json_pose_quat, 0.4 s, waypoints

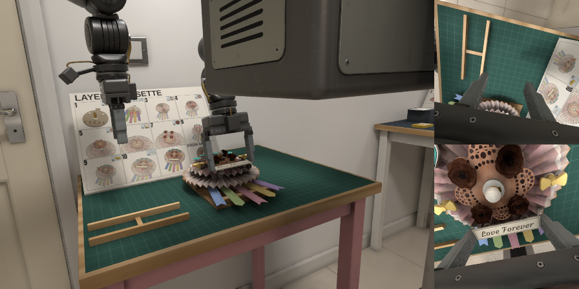R 417 -5 79, -24 -1 -97, 2 -100 0, 103. L 468 247 172, 0 0 -100, 100 2 0, 59. Base. Camera -167 301 279, 89 -41 -22, -43 -90 -5
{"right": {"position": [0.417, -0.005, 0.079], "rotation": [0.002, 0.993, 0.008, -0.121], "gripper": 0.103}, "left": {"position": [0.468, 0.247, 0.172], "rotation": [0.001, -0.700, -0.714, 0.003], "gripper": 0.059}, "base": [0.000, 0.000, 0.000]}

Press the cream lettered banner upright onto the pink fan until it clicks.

{"right": {"position": [0.417, -0.004, 0.069], "gripper": 0.093}}
